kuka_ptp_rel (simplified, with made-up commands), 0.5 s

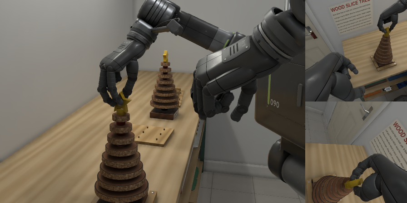R joints 122 37 -99 111 82 -71 61, 478 -79 216, 0 -1 -100, 96 27 0, 10, tips 3 33 123, 22 51 122, 10 64 126, -10 43 56, -22 42 51. L joints 89 70 -49 115 109 -81 31, 388 224 272, -18 -36 -91, -89 45 0, 20, tips 15 -22 124, 15 -71 126, 7 -43 74, -10 -40 66, -22 -39 60. Torso joints 264. Base. Camera 637 672 432, -29 -92 -27, -95 30 1

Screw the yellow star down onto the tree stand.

R: PTP_REL {A1 -1.49, A2 3.16, A3 4.22, A4 -4.69, A5 11.51, A6 4.47, A7 -25.95}
R: GRIP(36.9)
R: SET_thumb({thumb_x 9.9, thumb_y -12.9, thumb_z 1.3})
R: SET_index({index_x 1.7, index_y 24.9, index_z 2.4})
R: SET_middle({middle_x -2.4, middle_y 8.6, middle_z -1.1})
R: SET_ring({ring_x 0.6, ring_y -0.6, ring_z 3.5})
R: SET_little({little_x -0.4, little_y -1.0, little_z 3.2})
L: PTP_REL {A1 -0.27, A2 0.25, A3 -0.03, A4 0.11, A5 0.05, A6 0.24, A7 -0.20}
SET_torso({t1 1.2})
